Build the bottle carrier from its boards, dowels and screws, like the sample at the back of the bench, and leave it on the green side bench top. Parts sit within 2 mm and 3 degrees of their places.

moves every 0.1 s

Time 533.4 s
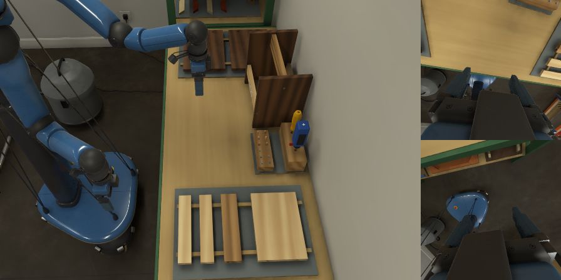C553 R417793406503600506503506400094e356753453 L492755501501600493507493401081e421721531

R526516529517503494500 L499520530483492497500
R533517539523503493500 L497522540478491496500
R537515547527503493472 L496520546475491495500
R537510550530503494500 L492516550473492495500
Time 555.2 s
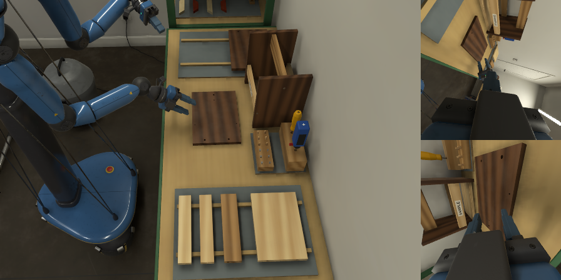C553 R484796511580559505444578472039e373752460 L451757585561534429522406474000e364753567

R511480490478479501500
R512483491479478501500
R513485491480477501500
R515486491480476500500
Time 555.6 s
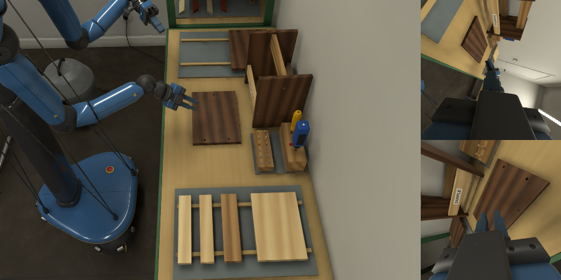C553 R488790507577563511456565438018e375752459 L452757585561534429522406474000e364753567

R516487490481475499500
R517487489482475498500
R519487488482474497500
R520487487483474496500
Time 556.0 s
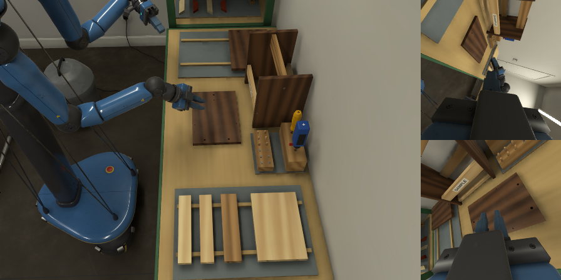C553 R496783502572566522491541409018e381751458 L451757585561534429522406474000e364753567

R522485484484474495500
R523484481485473494500
R523482478486473492500
R523481475487474491500
